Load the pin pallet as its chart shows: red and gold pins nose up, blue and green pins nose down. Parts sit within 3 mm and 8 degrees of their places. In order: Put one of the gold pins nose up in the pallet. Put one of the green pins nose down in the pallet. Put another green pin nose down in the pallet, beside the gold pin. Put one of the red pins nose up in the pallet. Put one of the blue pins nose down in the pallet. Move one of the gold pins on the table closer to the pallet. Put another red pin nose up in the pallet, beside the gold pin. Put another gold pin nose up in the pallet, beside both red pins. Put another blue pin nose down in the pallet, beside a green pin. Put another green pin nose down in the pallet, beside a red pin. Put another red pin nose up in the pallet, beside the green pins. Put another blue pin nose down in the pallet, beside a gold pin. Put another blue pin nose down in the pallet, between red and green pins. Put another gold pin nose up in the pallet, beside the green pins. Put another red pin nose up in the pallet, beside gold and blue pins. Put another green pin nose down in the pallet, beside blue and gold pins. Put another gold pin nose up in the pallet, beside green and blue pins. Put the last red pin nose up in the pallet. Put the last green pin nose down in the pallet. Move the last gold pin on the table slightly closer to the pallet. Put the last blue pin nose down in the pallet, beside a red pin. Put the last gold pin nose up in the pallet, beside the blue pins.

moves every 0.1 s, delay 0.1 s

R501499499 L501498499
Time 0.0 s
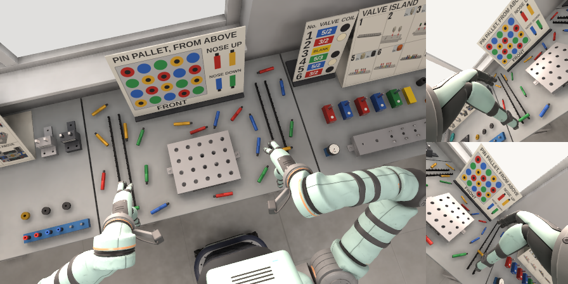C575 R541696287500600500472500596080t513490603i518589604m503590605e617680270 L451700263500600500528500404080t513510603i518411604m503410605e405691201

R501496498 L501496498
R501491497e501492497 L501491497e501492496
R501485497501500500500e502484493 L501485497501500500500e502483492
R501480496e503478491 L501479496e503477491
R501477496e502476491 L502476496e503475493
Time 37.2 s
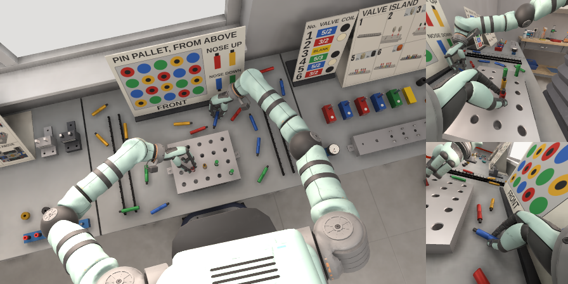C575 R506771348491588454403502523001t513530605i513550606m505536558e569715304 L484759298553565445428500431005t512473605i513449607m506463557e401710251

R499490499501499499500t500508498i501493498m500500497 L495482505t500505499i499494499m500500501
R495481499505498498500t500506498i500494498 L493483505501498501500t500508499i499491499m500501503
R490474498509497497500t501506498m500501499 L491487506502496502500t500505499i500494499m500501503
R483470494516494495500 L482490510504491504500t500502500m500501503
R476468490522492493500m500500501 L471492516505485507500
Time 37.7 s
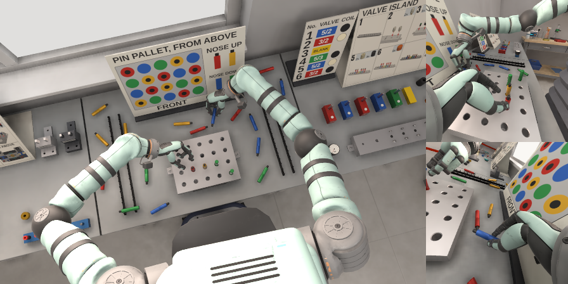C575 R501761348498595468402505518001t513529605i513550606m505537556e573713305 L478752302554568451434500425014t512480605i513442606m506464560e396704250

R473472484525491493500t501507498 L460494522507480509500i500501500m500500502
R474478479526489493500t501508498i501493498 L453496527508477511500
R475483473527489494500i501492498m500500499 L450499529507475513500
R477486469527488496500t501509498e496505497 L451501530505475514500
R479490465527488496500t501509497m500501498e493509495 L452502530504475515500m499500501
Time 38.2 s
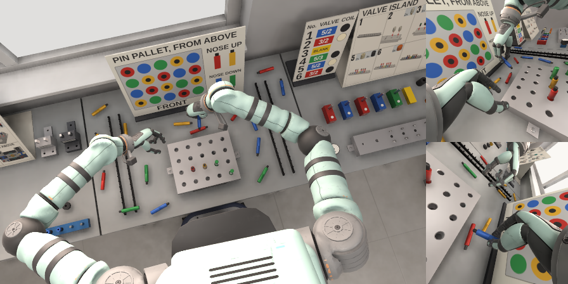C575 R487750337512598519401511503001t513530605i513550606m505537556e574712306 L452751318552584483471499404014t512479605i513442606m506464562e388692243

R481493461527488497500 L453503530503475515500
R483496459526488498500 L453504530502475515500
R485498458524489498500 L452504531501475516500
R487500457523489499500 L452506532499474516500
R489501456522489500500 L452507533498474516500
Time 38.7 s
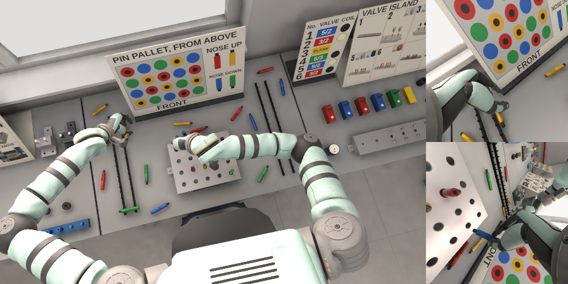C575 R478748317506576564402518488001t513530605i513550606m505538555e569719301 L425755336530595504518499402014t512479605i513442606m505464562e389687247

R491503457520490500500t501507498 L453508533497474516500
R492505458518491500500 L455509532495475515500
R494506463515492501500t501505499i501494498m500499501 L460509528495478513500
R496506469512494501500 L467509523495482511500
R498505477508496501500m500499502 L477508516496487508500
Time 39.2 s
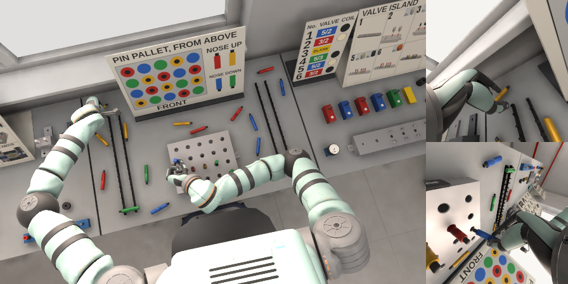C575 R473750296493553585405522479001t513529605i513550606m505537555e564728293 L400761352505600502556499417014t512479605i513442606m505464562e400692262

R500504485505497501500 L487506509498491506500
R500503491503498500500 L494504504499495504500
R501502496 L498503501
L500501500
hold
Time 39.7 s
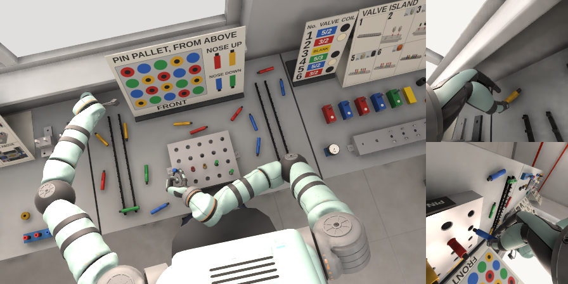C575 R472752292490548587405523477001t513529605i513550606m505536557e563730291 L396763355500600500563500422014t512479605i513442606m505464562e405694266

hold
R501499499
R501499499501500500500
hold
L502498499
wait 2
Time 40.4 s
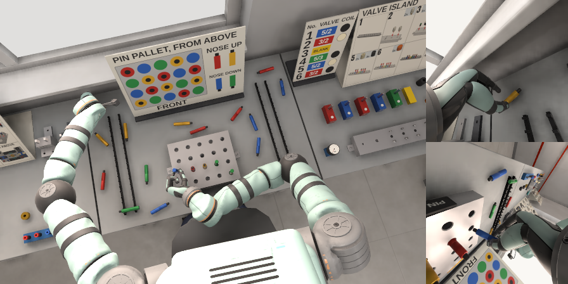C575 R472752292491547588405523477001t513529605i513550606m505536557e563730291 L396764355500600500563500422014t512479605i513442606m505464562e405694266

hold
R502499500 L502506500
R502501500499500501500 L503514501
R502502500 L502513500
R502504500 L501509499t500496500i500505500
R503505500 L501505499t500494500i500507500
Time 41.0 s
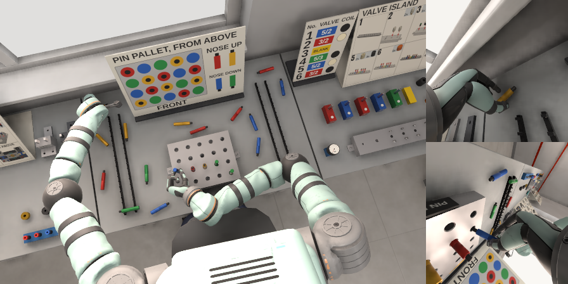C575 R473754292490548587405522477001t513529605i513550606m505536557e564730291 L396770355500600500563500422012t513479605i513443606m505464562e408698268

R504505499e504497504 L501503499t500494500i500507500
R503503499499500504500 Lt500494500i501508500
R502502499498500508500 Lt500494500i501508500
R504502500497500511500 Lt500494500i501509499
R505503501497499513500 Lt500497499i501507498
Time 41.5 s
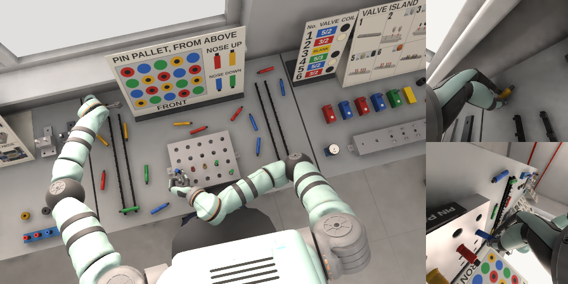C575 R474757292485549586403511477001t513529605i513550606m505536557e568730291 L396770356500600500563500422002t512472605i513450607m505464562e409698268

R505505501498500510500 Lt501493497i502511496m501500498
R504506500499500507500t500505498i500496499 L501500499i502510496m501500497
R502504500t500502500i500499500 Lt501491497i501507497
R501501499500500501500t500499500i500501500 L501499499i501506497m500500497
Rt500498500i500501500 L501496499
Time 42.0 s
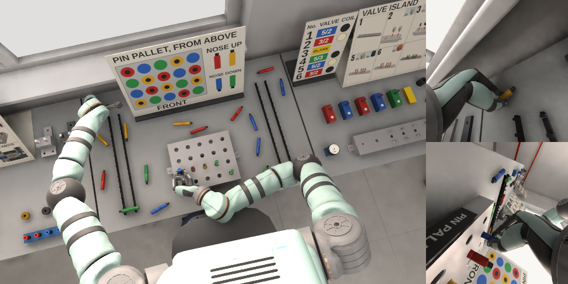C575 R475759293479549585403500476002t513529605i513551606m505536557e573730291 L396770356500600500563500422003t512474605i514454606m506464559e409698268

R501496497t500498500i500502500 L502492498500501500500
R502489494t501498500i500502500 L504486497500503500500i501505497m500500497e492490498
R504483491t500494500i499505500m500500501 L507482495500506500500
R504482494500501500500t500493499i500506499m500499503 L511480491500512500500
R504482500499503500500t500495499 L516481488500518500500
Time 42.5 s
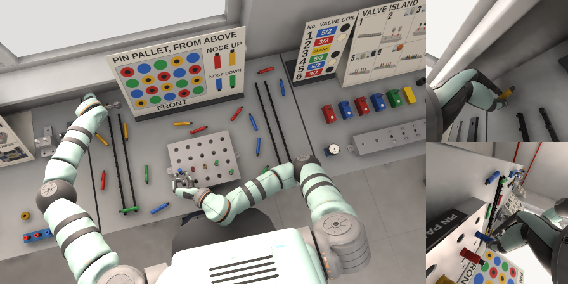C575 R476754290480550585403500477010t513523605i513555606m505536558e573731290 L399764354499600500555500416002t512473605i513452606m506464556e403693265

R509478507498508500500i500502500m500499503e500501498 L518485487500520499500t502491498m500499499
R516473515497515500500m500500502e501506493 L518490487499521499500
R525471526494524500500e500514482 L518493488499521500500
R534472534492531500500m500501501e496520473 L518495488500521500500
R538477540492535501500m500501501 L517496488500520499500
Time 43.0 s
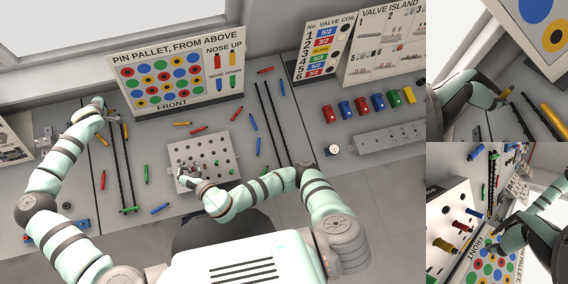C575 R487741301508558581401499511013t513521604i513558606m505536561e573736283 L408759347499600500519500402003t513473605i513452606m506463555e395689257

R539483543492536502500m500501501 L517498488500519499500
R540488544492535503500 L516498489500518500500
R540491546493535504500e483507486 L515499489499518500500
R540494547494533505500e483501496 L514500490499517499500
R539497548495531505500e486498502 L514500491500516499500
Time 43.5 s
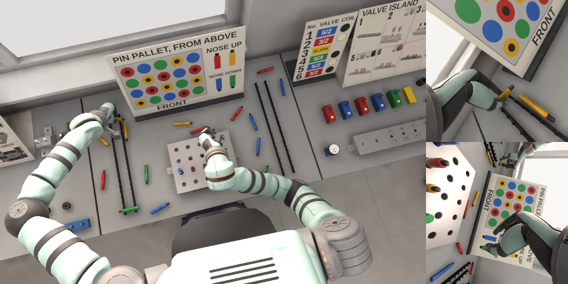C575 R509735326548571551427500568014t513521604i513558606m505537562e565742273 L416759342500600500484500401002t513473605i513452606m506463555e392687254

R539500549496529505500e491494509 L515500490500515500500
R538502549498525505500e497491516 L514501490500515500500
R537505549499521504500e505489521 L513502490500515499500
R537507549499517503500e517484530 L514502490499515500500
R535510550500511503500e524481530 L514501491499516500500
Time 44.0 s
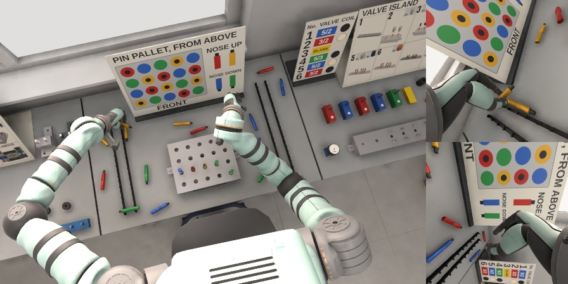C575 R530738352559578523463501593014t513521604i513558606m505537562e566737282 L423761337499600500457500410002t513473605i513452606m506463555e392688253

R534513550500506502500e524482525 L515502490500516500500
R532515549 L516504489500517500500
R530518549 L516506489500518499500
R527523549 L514505490500516499500
R523527547 L512506491500514500500
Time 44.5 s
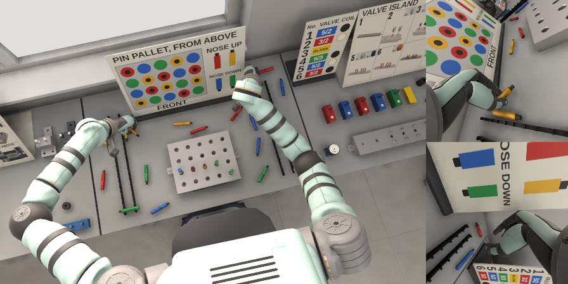C575 R545749379559579518468502595014t513521604i513558606m505537562e576726295 L431764332500600500431500428002t513473605i513452606m506463555e393693252

R518528540 L509506493500510500500
R513527531 L506505495500506500500
R508521520 L503503496500504500500
R504515510 L502501498
R502509504 L501500499
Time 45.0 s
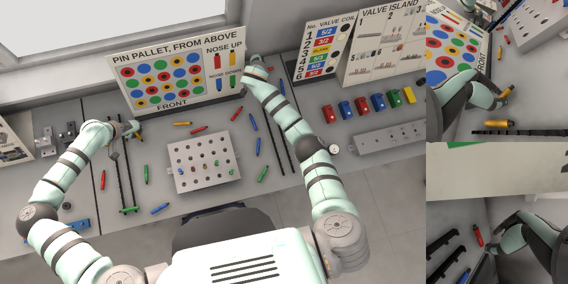C575 R551762394559579519468501595014t513521604i513558606m505537562e573718302 L434767330500600500423500437002t513473605i513452606m506463555e394696252

R502505501
hold
R501500499 L501498499
hold
hold
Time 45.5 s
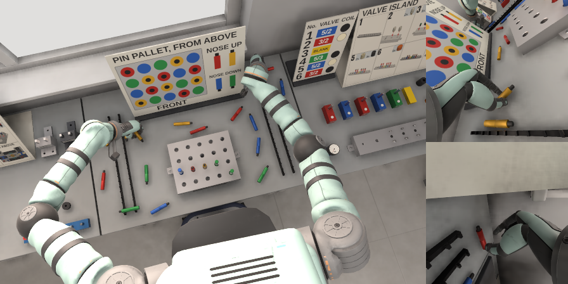C575 R551764395558579519468501595014t513521604i513558606m505537562e573718302 L434767330500600500423500436002t513473605i513452606m506463555e394696252

hold
hold
hold
L500499499t500491497i501507498
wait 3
R501505499 L500501499
R501512498501500500500 L500505498
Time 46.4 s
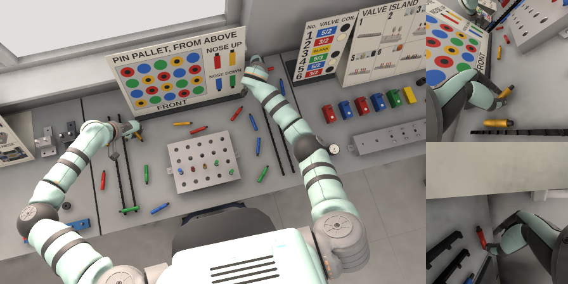C575 R551765395558579519468500595014t513521604i513558606m505537562e572718302 L434768330500600500423500437002t513472604i513451606m506463555e394697252

R501512498 L501505498
R500509499t500502500i500496499 L501502499t501494498i501506498
R500505499t500504500i500494499 L501501499t500498500i500502500
R501503498i500495500 Lt500501500i500499500
Rt499504500i500496500 L500499499t500501500i500498500
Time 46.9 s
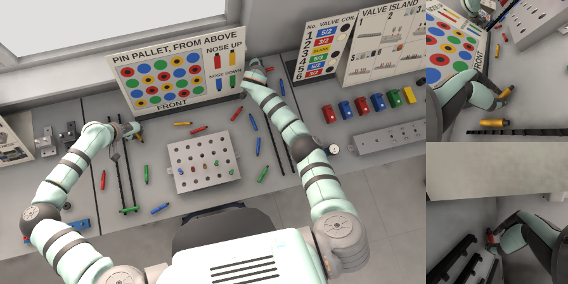C575 R551771395558579520468500595009t513523604i513554605m505537562e570719302 L434770330500600500423500437003t513473605i513451606m506463555e395698252

R501499499t500503500i501496500 Lt500501500i500497500
R501499500t500503500i500495500 Lt500502500
Rt500504500 Lt500505500i499492500m500500501
Rt500504500i500495500 L501495499t500506499i499490499m500500502
R501499499t501502500i501497499 L501491499t500503500i499490499m500502504
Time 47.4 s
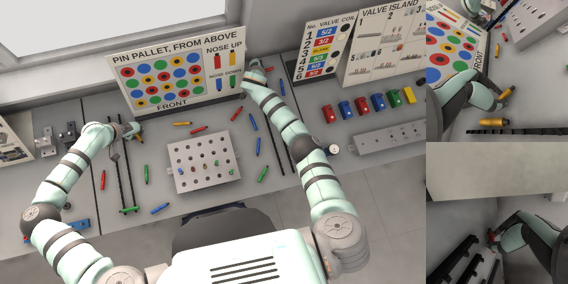C575 R551771395558579520468500595003t512527604i513550606m505537562e570718302 L433770330500600500423500436009t512477605i513446606m506463555e395698252

Rt501505498i501493497m500500498 L501490500500501501500i500497500m500502504
R501498499t501506498m500500497 L502490500i500501500m500500505
R501493497500500501500t501508498i502492498 L502489499502500502500
R500486495499499502500t501506499i501495499m500500497 L502487497505500504500m500500502
R498477489498498504500t500505499 L502487496507500506500m500500501e494486498
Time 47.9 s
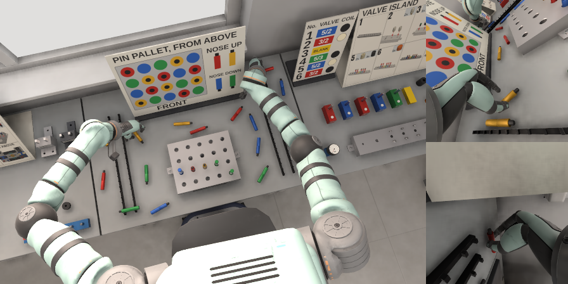C575 R551769395558579520468500595002t513527604i514548606m505537559e572719301 L434765330497600502422499437013t512479605i513442605m506464561e393694251

R496472480496495507500m500500498e524507492 L503489496508500506500
R493468468492491513500e531511487 L503492496508500506500
R489468457488488518500e530513483 L502494497507500506500
R486471451485486520500t501506498i501494498e524511484 L503495497507500506500
R482475449482485520500t501507498i501493498m500500499 L503495497507500506500
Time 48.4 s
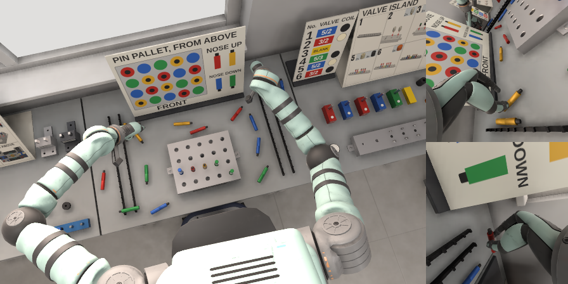C575 R546755378535592515453503588002t512527605i514548606m506537557e588726293 L434761329486598516422499437013t512479605i513442605m506464562e390689249

R479480449480485520500 L502497497507500505500
R477484449478485520500t501508498i501492498m500500498 L502497498507500505500
R474488450475484519500 L502497498507500506500
R472491451473484518500 L502498497507500506500
R470493452472486516500t501507498i501492497m500501499 L502499497508500506500
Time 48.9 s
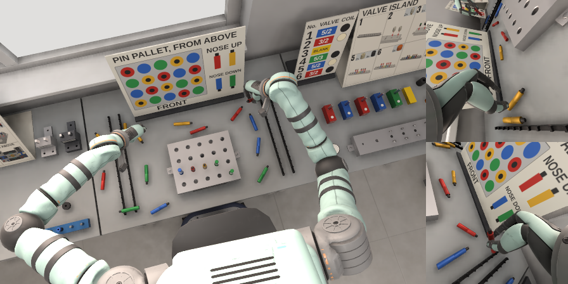C575 R532746350500598482427512567002t513527604i514548606m506537555e591728289 L435760328475593529423499437013t512479605i513442605m506464562e389693245

R467495453471486514500 L502499497509500507500
R463499455471487512500 L502500496509500507500
R460502457472488510500 L502501496509500507500
R457505459474489508500e471505503 L502501497509500507500
R455507463478492505500e465507500 L503502497509500508500
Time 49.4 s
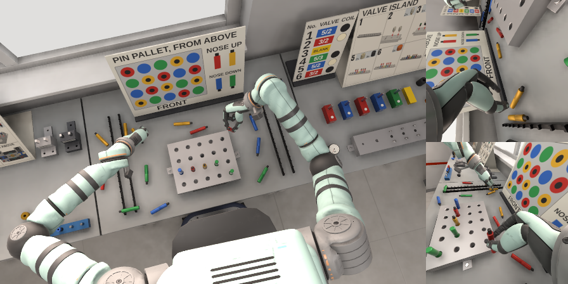C575 R512746324491575435410522538003t513527604i514548606m506538554e582729292 L435760327464583543423500437013t512479605i513442605m506464562e390701239

R458510471487495503500 L503504497508500507500
R463510479494498501500 L502504497507500505500
R473510486 L502504498505500504500
R483508492 L501504499503500503500
R492506497 L501503499
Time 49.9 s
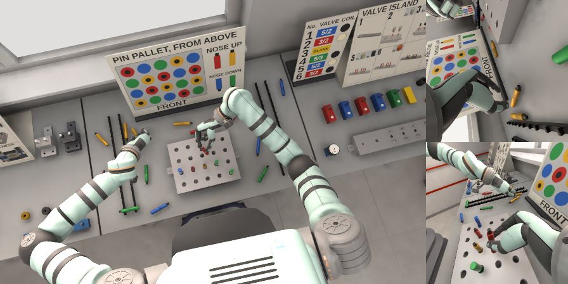C575 R493751311494562422407525527003t513527604i514548606m506538554e569732290 L436763327456573553423499437013t512479605i513442605m506464562e392709236

R497504499t501506499i500495499 L501501499501500501500
Rt501505499i500496499m500499501 L501500499
Rm500499502
hold
hold
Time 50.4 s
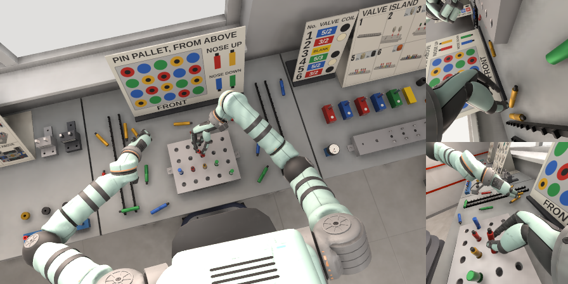C575 R491753311493562422407524528003t513527605i513548606m506537556e568732289 L436764327456572554423499437013t512479605i513442605m506464562e392710235

R500502499 L500507498500501499500
R499506500500500501500 L500515496500503499500
R498505500501499502500e499498502 L500513497
R498501500502500504500e502498502 L500509499t500496500i500502500
R504500499503500510500 L501506499t500494500i500504500
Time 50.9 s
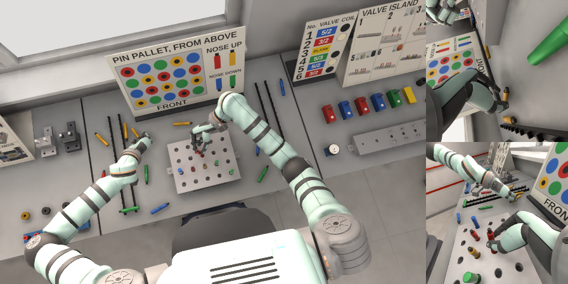C575 R490755311492563422406522527003t513527605i513548606m506537556e568732289 L435769326458572555421500439013t512479605i513442605m506464562e393712234

R510502497504500515500 L501503499i500504500
R510506497504500514500 L502500499t500494500i500504500
R508510497503500511500 Lt501494500i500505500
R504509498 Lt501494500i501505500
R501507499t501504499i501496499m500500501e502501500 Lt501494500i501506500
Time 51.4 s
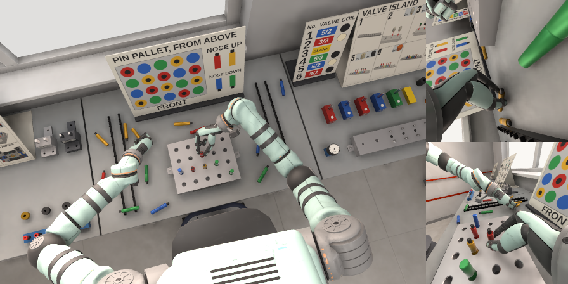C575 R493759310478564426404500528003t513527605i513548606m506537556e571737281 L436771326458572555421500439003t512471605i513446606m506464562e394713234

R501504500t500501500i500499500m500500501 Lt501498499i501502499
R501501500500500500500t500499500i500501500m500500499 Lt501494498i501506498
R501498500t500498500m500500499 L501500500t501492497i501508497m500500497
R501495500t501498500i500501500 L501499500
R502488504t501497500i500502500 L501496499
